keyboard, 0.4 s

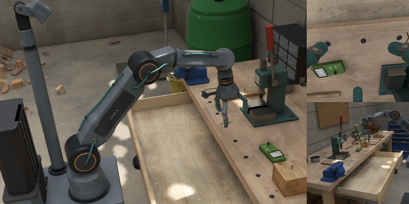R 248 865 1404, 13 99 5, 40 -10 91, 102, tips 0 -59 147, 51 30 147, -51 30 147. Camera 1903, -4 49 87, 100 8 0

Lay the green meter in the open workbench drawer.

> d66 f34 s40 i1 e11 l2
